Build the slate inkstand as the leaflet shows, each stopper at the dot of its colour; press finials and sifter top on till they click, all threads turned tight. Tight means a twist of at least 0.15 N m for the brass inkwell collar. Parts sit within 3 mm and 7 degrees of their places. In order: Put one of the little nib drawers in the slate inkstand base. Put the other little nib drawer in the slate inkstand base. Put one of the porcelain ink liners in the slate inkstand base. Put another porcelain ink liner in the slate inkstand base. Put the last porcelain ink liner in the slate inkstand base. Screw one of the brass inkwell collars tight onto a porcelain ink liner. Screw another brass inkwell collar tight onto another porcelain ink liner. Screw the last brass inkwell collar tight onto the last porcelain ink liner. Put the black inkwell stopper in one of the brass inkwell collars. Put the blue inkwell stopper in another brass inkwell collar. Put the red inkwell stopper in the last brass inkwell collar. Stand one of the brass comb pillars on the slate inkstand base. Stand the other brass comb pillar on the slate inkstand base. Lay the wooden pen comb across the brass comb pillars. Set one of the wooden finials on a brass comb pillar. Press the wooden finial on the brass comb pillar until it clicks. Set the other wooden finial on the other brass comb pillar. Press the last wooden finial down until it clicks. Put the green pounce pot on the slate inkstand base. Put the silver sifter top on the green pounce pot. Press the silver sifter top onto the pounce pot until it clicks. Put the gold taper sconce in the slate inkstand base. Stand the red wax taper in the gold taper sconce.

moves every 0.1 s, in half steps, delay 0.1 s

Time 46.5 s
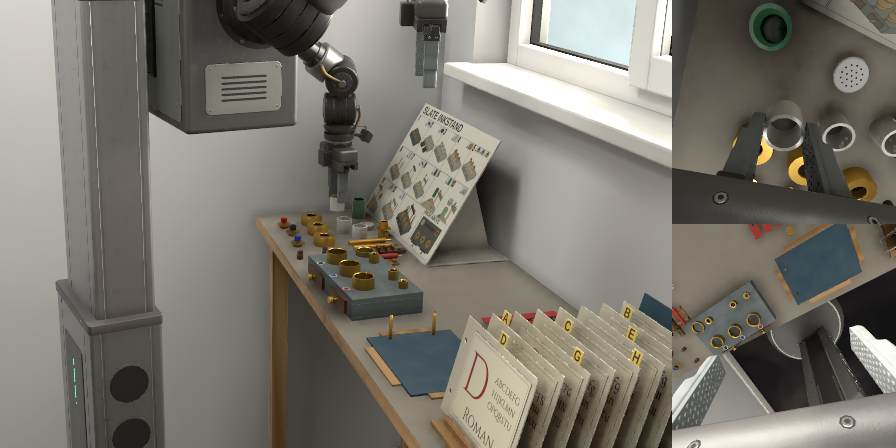C518 R536567644500600500502500400110e543461590 L503662797500600501544501410033e459553779

L499468375498504501500
L498472374498506501500e508482500
L498476374
L498478374498504499500
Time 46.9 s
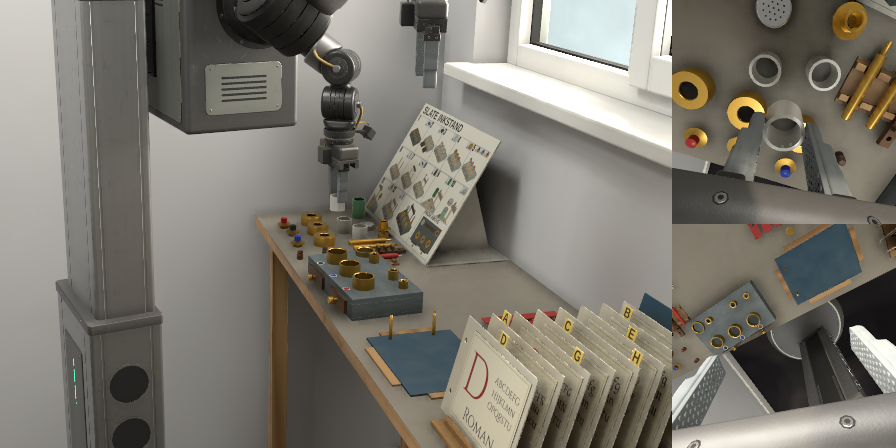C518 R536567643500600500502500400110e543461590 L503655772500600501541501409033e456548781

L498480372498506499500
L498482374499506502500
L498484372499504502500
L498486372499504502500e571506458
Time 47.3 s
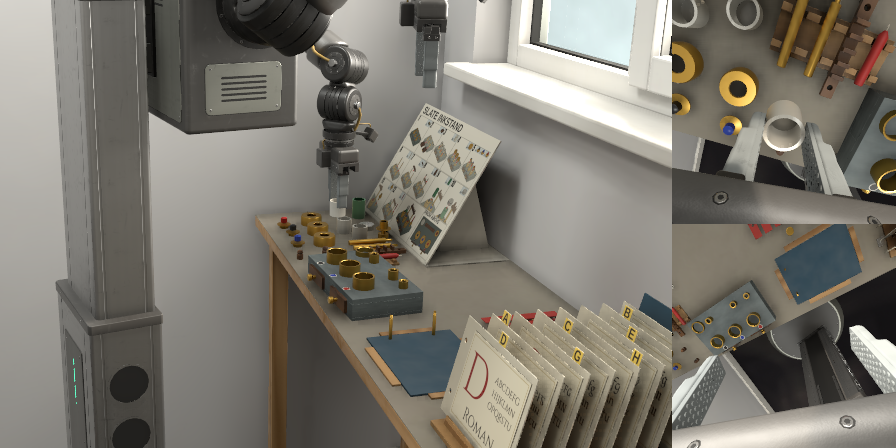C518 R536567643500600500502500400110e543461590 L503651747501600500538500407033e463548778

L498488374500504500500e575510449
L498494380500504500500e575516443
L497502389e573518438
L501510406498502499500e561520441
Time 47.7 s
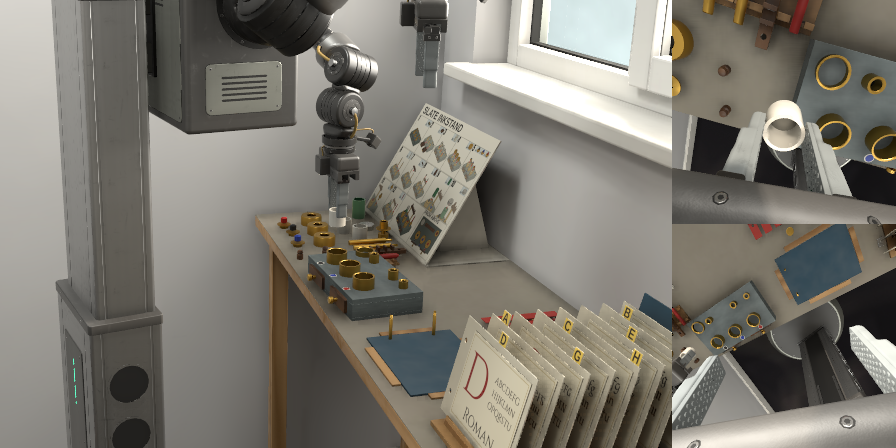C518 R536567643500600500502500400110e543461590 L503648721500600501535500406033e477550768

L498516429e544524448
L497524460499502502500e522528469
L498526485
L501518498
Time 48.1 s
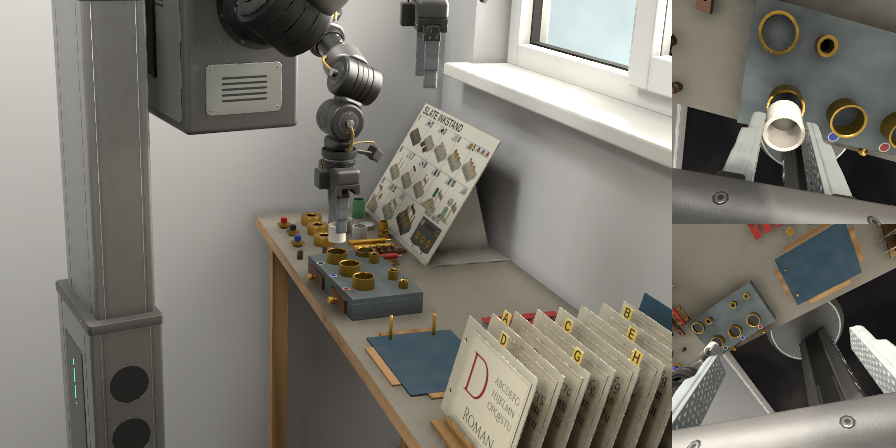C518 R536567643500600501502501400110e543461590 L503651706500600500534500406033e487555758

hold
L500500500
hold
hold
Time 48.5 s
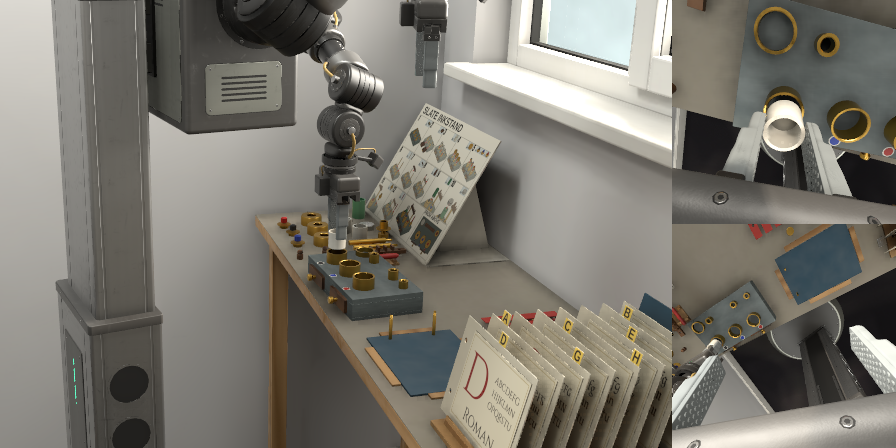C518 R536567643500600500502500400110e543461590 L503654705500600500534500406033e487557757

hold
L499502502
L501506502
L499510502
